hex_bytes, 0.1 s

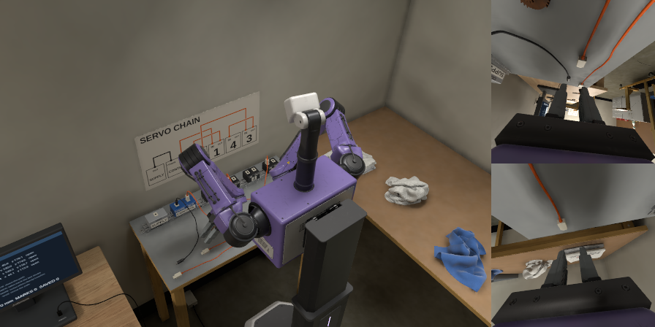R 266 1462 1477, 59 67 44, -58 -2 81, 26. L -167 1467 1156, -60 68 -42, 59 2 -81, 26. Base. Camera 1550, 0 67 74, 100 0 0

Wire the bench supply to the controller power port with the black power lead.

8237E5827800800800B98817815810800800800B9F800800800
